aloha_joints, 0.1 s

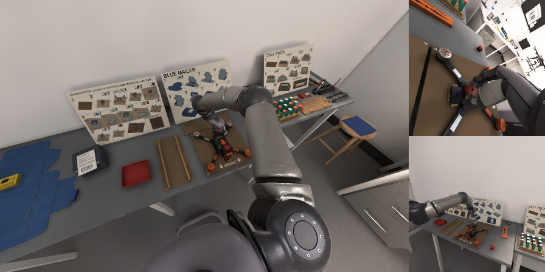R joints 103 25 36 67 111 87 -20, 509 -266 74, 0 0 -100, -65 -76 0, 18, tips 12 22 104, 21 52 106, 5 52 105, -8 35 48. Torso joints 814. Base. Head -22 55. Camera 117 -28 666, 53 -21 -82, -38 -93 0
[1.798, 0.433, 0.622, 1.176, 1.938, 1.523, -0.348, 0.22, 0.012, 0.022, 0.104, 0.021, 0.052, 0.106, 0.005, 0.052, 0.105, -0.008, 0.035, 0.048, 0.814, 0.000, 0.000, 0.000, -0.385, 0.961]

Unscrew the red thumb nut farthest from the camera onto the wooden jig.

[1.963, 0.496, 0.512, 1.572, 1.547, 1.254, -0.626, 0.04, 0.013, 0.034, 0.101, 0.019, 0.044, 0.103, 0.005, 0.047, 0.103, -0.008, 0.035, 0.048, 0.814, 0.000, 0.000, 0.000, -0.385, 0.961]
